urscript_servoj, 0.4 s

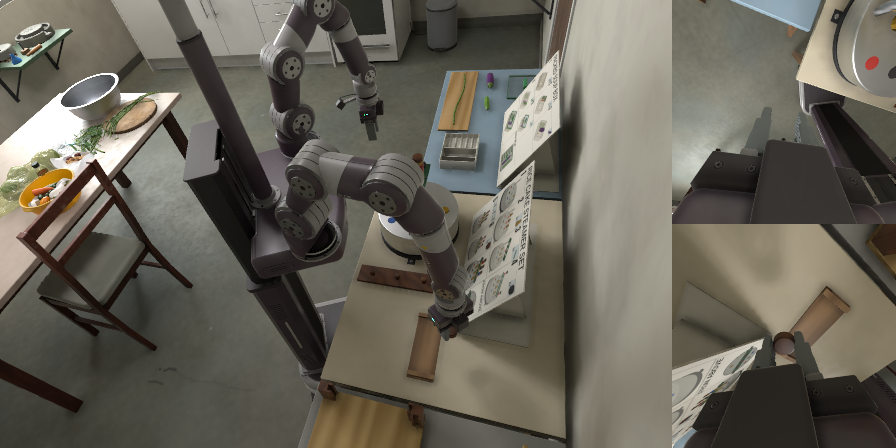R joints 37 27 49 90 -1 14 35, 331 -391 114, 0 -1 -100, -94 -34 0, 29. L joints 27 8 31 124 0 16 -46, 292 305 228, 0 0 -100, -32 -95 0, 36. Torso joints 821. Base. Camera 182 -858 1116, -6 67 -74, 97 -14 -21
servoj([0.6382, 0.4680, 0.8503, 1.5731, -0.0253, 0.2412, 0.6120]) # right
rq_move(175) # right
servoj([0.4685, 0.1416, 0.5448, 2.1724, 0.0081, 0.2860, -0.7970]) # left
rq_move(158) # left
set_torso([0.821])
set_base([0.000, 0.000, 0.0000])

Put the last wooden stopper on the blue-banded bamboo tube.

servoj([0.3406, 0.1874, 0.8509, 1.8367, -0.0060, 0.2688, 0.6716]) # right
rq_move(202) # right
servoj([0.4697, 0.1411, 0.5447, 2.1727, 0.0128, 0.2863, -0.8024]) # left
set_base([0.000, 0.000, -0.0001])
